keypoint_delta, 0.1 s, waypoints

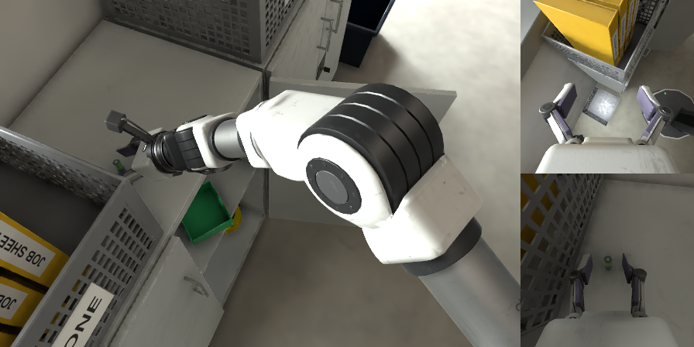R -267 639 353, -79 59 16, 19 0 98, 51. L -377 307 -195, -14 73 67, 99 16 3, 96. Camera 1540, -2 89 46, 100 2 0

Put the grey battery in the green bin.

R501500499507499540491500461 L501500501499500499499499499
